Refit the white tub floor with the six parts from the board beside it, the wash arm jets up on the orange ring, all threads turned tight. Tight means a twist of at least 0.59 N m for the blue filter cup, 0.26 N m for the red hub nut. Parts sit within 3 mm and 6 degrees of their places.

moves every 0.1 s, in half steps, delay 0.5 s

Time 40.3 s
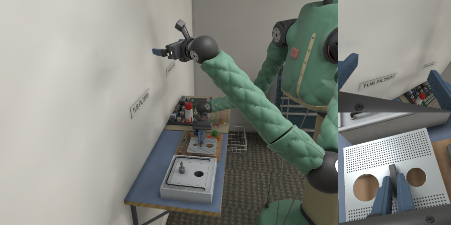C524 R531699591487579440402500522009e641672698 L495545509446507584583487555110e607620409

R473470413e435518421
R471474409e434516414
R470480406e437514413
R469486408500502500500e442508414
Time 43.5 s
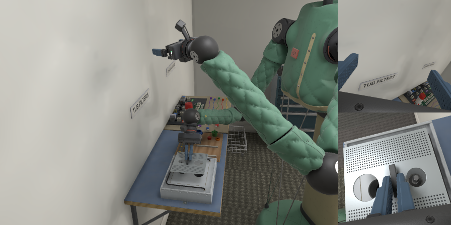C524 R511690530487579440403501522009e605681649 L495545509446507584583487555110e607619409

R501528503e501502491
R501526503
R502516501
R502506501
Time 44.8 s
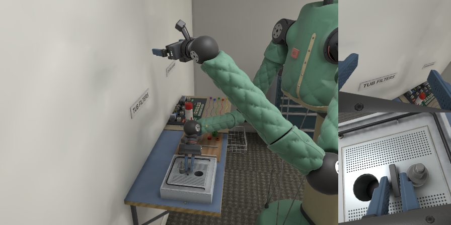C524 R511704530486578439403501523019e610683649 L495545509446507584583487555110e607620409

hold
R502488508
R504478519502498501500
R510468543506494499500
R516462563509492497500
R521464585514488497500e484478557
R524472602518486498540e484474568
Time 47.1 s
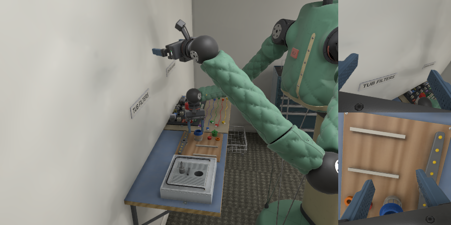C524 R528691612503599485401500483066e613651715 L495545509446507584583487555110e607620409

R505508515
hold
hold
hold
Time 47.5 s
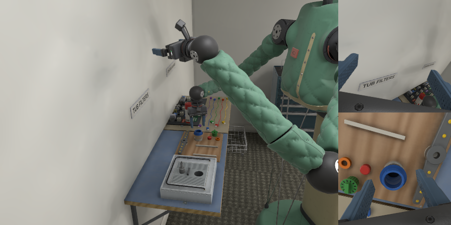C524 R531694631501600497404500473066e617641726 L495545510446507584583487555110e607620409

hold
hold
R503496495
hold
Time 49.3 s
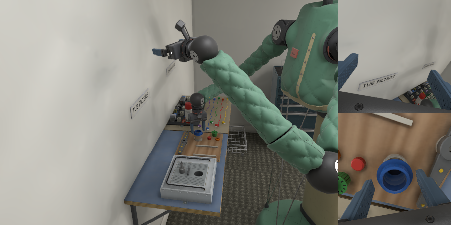C524 R531706633501600500404501471066e619643725 L495545510446507584583487555110e607620409

R501496498500500500460
R501496498500500500460
R503498499500500500460
R503498499500500500460
R503498499500500500490
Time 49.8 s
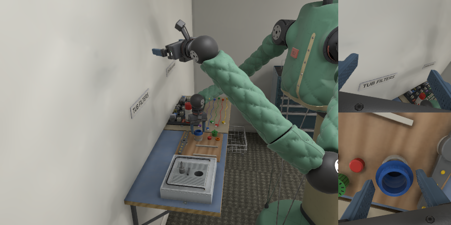C524 R532707634501600500404501471066e619643725 L495545510446507584583487555110e607620409

R503498499500500500490
R502498501500500500490
hold
hold
hold
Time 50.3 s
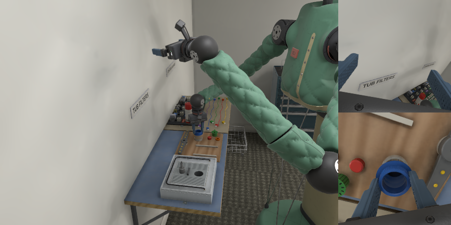C524 R532706633501600500404501471044e619643725 L495545510446507584583487555110e607620409

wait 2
R501486498
R502472494
R501456477502498501500
R498448456500494500500
R495450427500490500500e453534448
R492460406500486500500e443546429
R493468395500486500500e438548419
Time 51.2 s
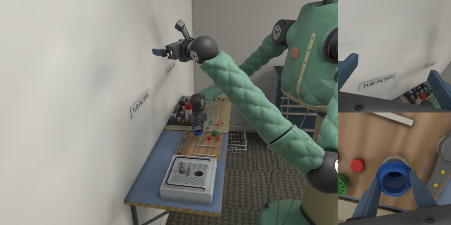C524 R531705633501600500404501471044e618643725 L495545510446507584583487555110e607620409

R493472390500486500500e422526425
R494476389500484500500e415510430
R491478389500484500500e407498430
R494482393498486499500e413498429
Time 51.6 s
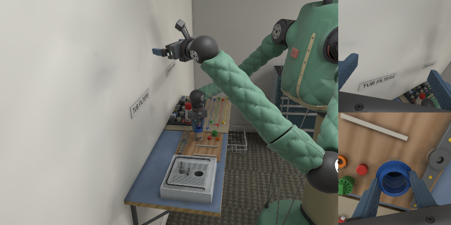C524 R531696624501600500406501467044e613646720 L495545510446507584583487555110e607620409

R493484390497484501500e411492425
R493486390499484502500e416490421
R493484387499486502500
R493486387498486499500e428496405
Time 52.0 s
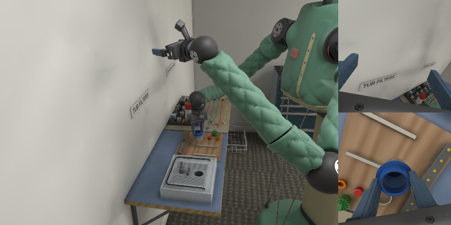C524 R529690600501600501410501456044e597651705 L495545509446507584583487555110e607620409

R493488390498484499500e426484408
R492488392499484502500
R494492393499486502500
R494500396498486499500
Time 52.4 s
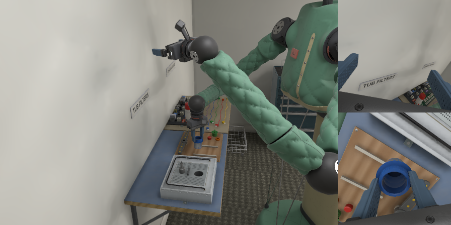C524 R526687573500600501416501445044e576650685 L495545509446507584583487555110e607619409

R493508409498486499500
R497518428499488502500e484508425
R497524453499492502500e496510447
R501524477500494500500
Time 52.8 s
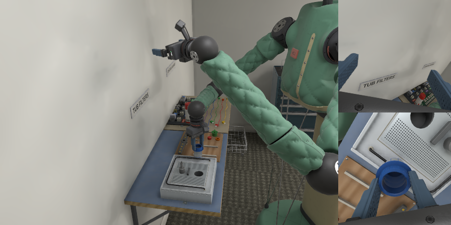C524 R524686549500600501423501436044e563648664 L495545509446507584583487555110e607620409

R501516491
R501508498
hold
hold
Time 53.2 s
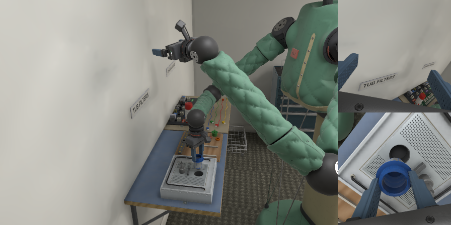C524 R523689530501600501430501429044e559650649 L495545509446507584583487555110e607619409

hold
hold
hold
R501496506
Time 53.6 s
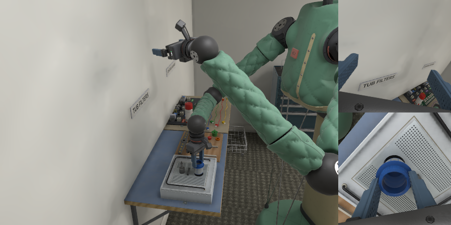C524 R522692528501600501431501428044e559650648 L496545509446507584583487555110e607619409

hold
hold
R502498504
hold
hold
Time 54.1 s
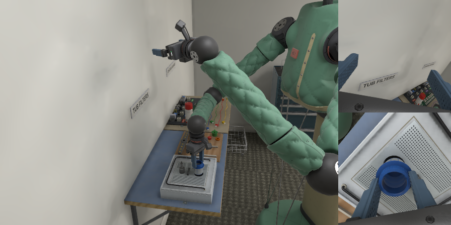C524 R522692528501600501431501428044e559650648 L495545509446507584583487555110e607619409

R502496501499498502500
R503498502
R503504502
R504508501498500499500
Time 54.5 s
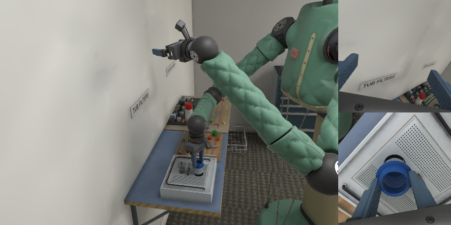C524 R523693528501600501431501428044e559650648 L495545509446507584583487555110e607619409

R504516501
R503524502499500502500
R502530504
R501532503
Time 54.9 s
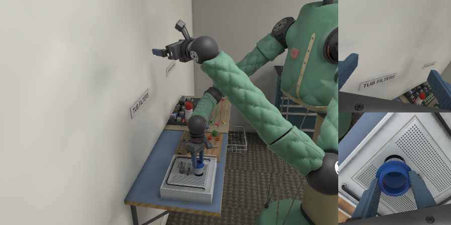C524 R523693528500600500432500427044e559650649 L495545509446507584583487555110e607619409

R502528501e509512489
R502524501
R502516501
R502506501
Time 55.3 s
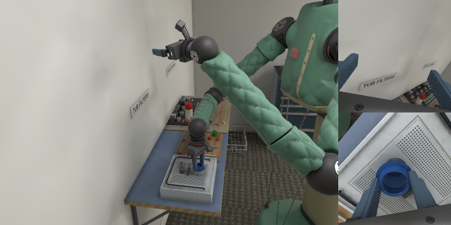C524 R523699528500600500432500427044e561651649 L495545509446507584583487555110e607619409

hold
hold
R501500503500526500500
R501502503500554500500
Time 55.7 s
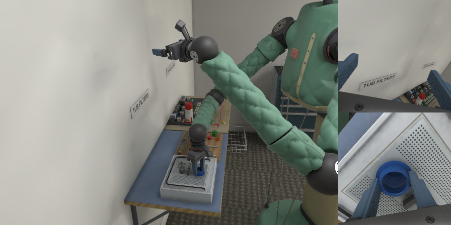C524 R523704528500600500432499427044e562653649 L495545509446507584583487555110e607619409

R501502503500576500500e537538476
R502502501500588500500
R502500501500594500500e548546467
R501500503500594500500
R501500503500594500500e521520478
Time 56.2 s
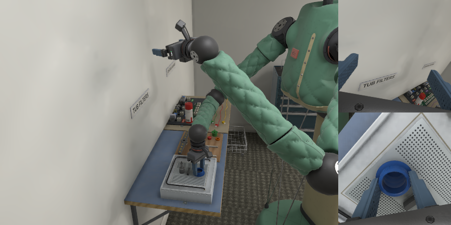C524 R523705528500600500423500437044e565656648 L495545509446507584583487555110e607619409

R501500503500592500500e492494495
R501500503498582499500e470476506
R501500503498570499500e460468510
R501500503498560499500e460464510
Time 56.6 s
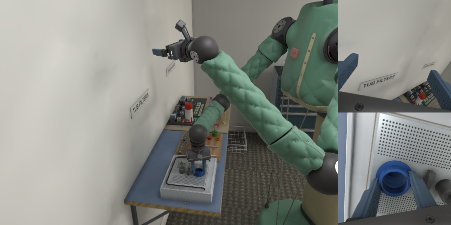C524 R523705528500600500401500487044e572663644 L496545509446507584583487555110e607619409

R501500503498548499500e475478502
R501500503498530499500
hold
hold
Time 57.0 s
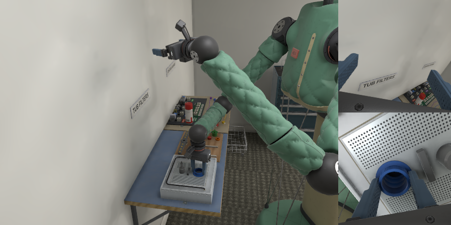C524 R523705528500600500417500556044e571661645 L496545509446507584583487555110e607619409

hold
R501500503500506500513
hold
hold
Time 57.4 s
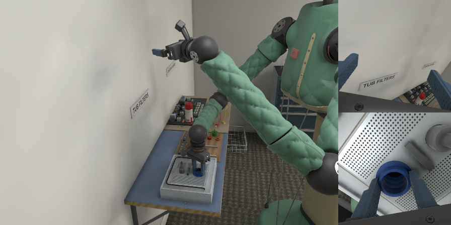C524 R523705528500600499434500575045e568659647 L495545509446507584583487555110e607619409

hold
hold
hold
R502486504
R503474507
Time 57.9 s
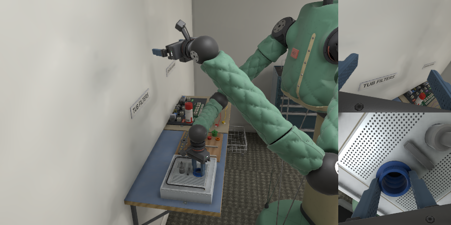C524 R523705528500600499434500575057e568659647 L495545509446507584583487555110e607619409

R506462523498496503500
R512456544496492507500
R519462570493488507500
R527476587490486508473
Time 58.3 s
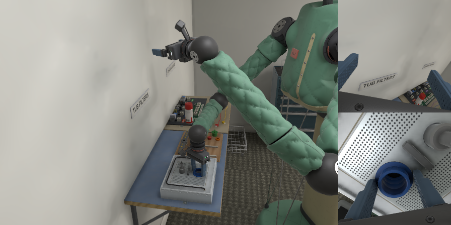C524 R523705528500600499436500576058e568659647 L495545509446507584583487555110e607619409

R528484595489484510500
R529488598489484510500
R529492598489484510500
R529494598489484510500
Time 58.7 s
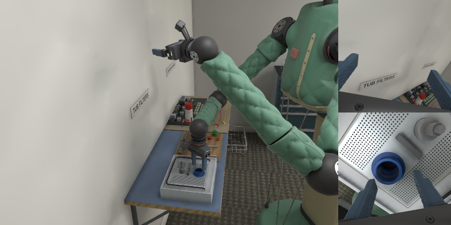C524 R525697535497600497432500574058e568656658 L495545509446507584583487555110e607619409

R529496598489484510500
R529496598487484508500
R531496599488482507500
R532496597488482507500
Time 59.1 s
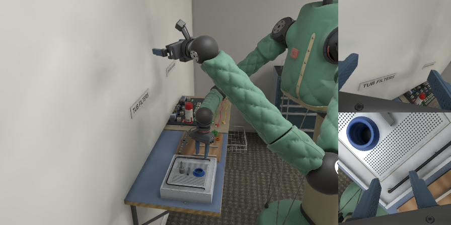C524 R531694555490599488424500565031e577651685 L496545509446507584583487555110e607620409

R532496597487484506500
R531496599486484507500
R530494596486484507500
R530496596487484506500
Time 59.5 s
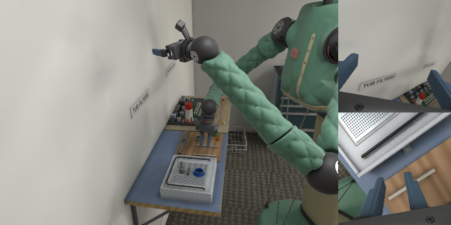C524 R537694577486596478417500555031e589641710 L495545509446507584583487555110e607620409

R532498597487484506500
R532498593487484506500
R533500596487484506500
R531502595486484503500
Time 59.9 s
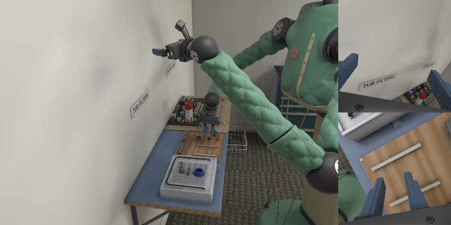C524 R543693598484593467410500544031e604623733 L495545510446507584583487555110e607620409

R532504590486484503500
R531506585488484504500
R527514575489486502500
R524520566489488502500
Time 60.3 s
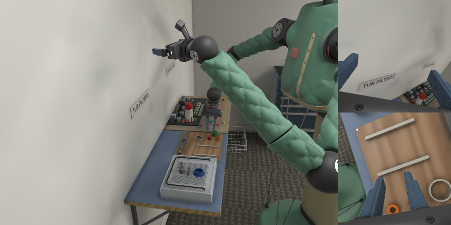C524 R550693619485588456405500533031e617598750 L495545510446507584583487555110e607620409

R516518544492490502500
R511514527494494501500
hold
R504500501
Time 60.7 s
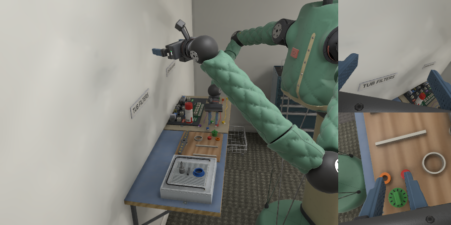C524 R556694637488584447403500523031e622581755 L495545510446507584583487555110e607620409

hold
hold
hold
hold
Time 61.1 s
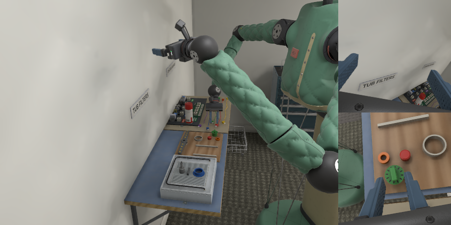C524 R559699648491580440401500516031e625574757 L495545510446507584583487555110e607620409

R502496497
R503496492
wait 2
R503498499
hold
R502500497
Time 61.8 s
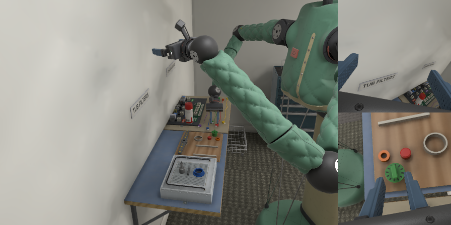C524 R559699648491580440401500516031e625574757 L495545510446507584583487555110e607620409

R503506492502498501500
R502516487
R500528481500498500500
R501534477501498498500
R501532477
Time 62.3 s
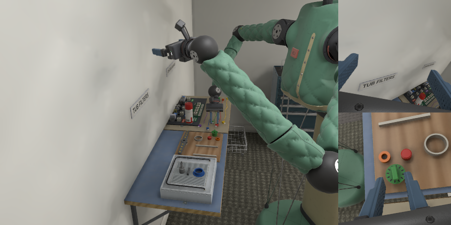C524 R559699647491580440401500516031e625575757 L495545510446507584583487555110e607620409

R502526479
R500516488
R503506492
R502500497
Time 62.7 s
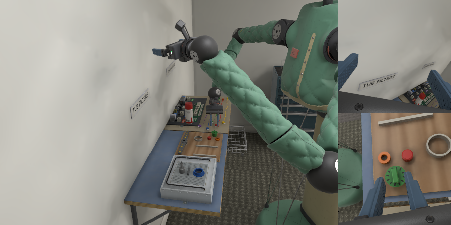C524 R559704644492580440401500514031e623583755 L495545510446507584583487555110e607620409

hold
R501496498499500502469
hold
hold
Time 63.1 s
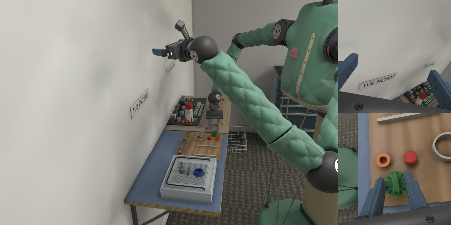C524 R559710641492580441401501514031e622588754 L495545510446507584583487555110e607620409

hold
hold
hold
R501486496
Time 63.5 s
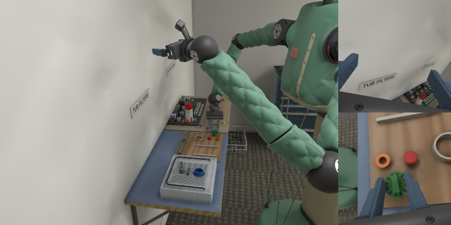C524 R559710641492580440401500514014e622588754 L495545510446507584583487555110e607620409

R499472487
R493456467
R486446445
R478446424501502498500
R472452408
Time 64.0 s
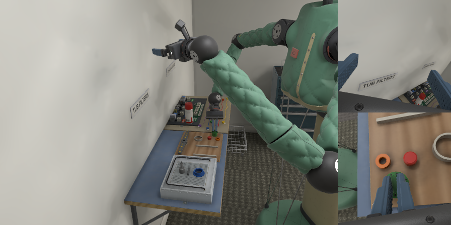C524 R559709640492580440401500514009e622588754 L495545510446507584583487555110e607620409

R472460398500502500500e458574465
R471464395499504502500
R472470398
R472476398
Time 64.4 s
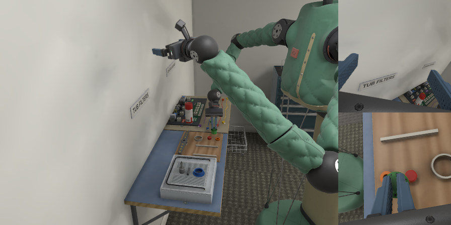C524 R556700632492580441401500514009e621588754 L495545510446507584583487555110e607620409

R470478396499502502500
R469480394501504503500
R469482394
R469484391500502500500
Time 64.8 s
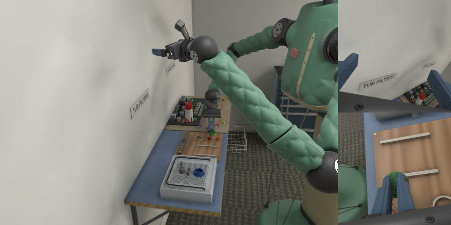C524 R549692607491580441401500516009e611607744 L495545510446507584583487555110e607620409

R469486394500502500500e436572408
R471486395500504500500e437564406
R471488395e440560401
R471488395e444554396
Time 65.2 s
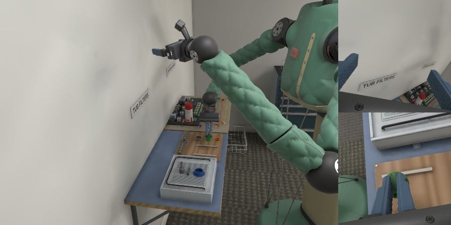C524 R541688584489580441402499518009e601626730 L495545510446507584583487555110e607620409

R471490395499502502500e447548396
R468492395499504502500
R471500402
R476508413500502500500
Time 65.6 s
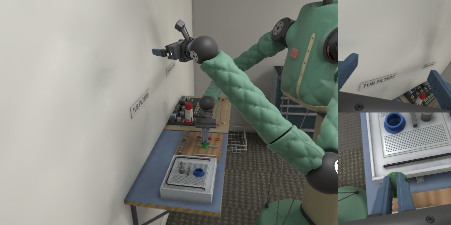C524 R534686561488580441402500520009e588640710 L495545509446507584583487555110e607620409

R482518433
R487524453
R494524477499502502500
R498518492
